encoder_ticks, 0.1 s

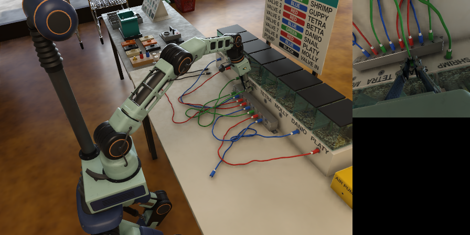R joints -16 53 16 56 -24 57 33, 711 261 102, 32 1 -95, -3 100 0, 13. Torso joints 272. Base. Camera 75 -794 929, 18 75 -63, 94 -32 -10
1863,2647,2230,2689,1776,2693,2426,13,272,0,0,2048

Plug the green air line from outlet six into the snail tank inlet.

1862,2664,2229,2658,1774,2698,2419,0,272,0,0,2048
